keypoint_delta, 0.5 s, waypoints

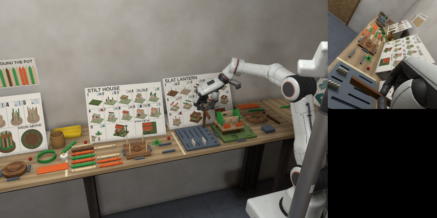R 215 727 1364, -10 99 8, -99 -9 -11, 0, tips 24 54 154, 26 76 156, 9 62 92, -14 58 82, -31 58 74. Base. Camera 871, 0 46 89, 100 1 0

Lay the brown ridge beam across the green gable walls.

R540479506508500499509500514t501507497i501492496m500502496r500503497l500500499 B500500500
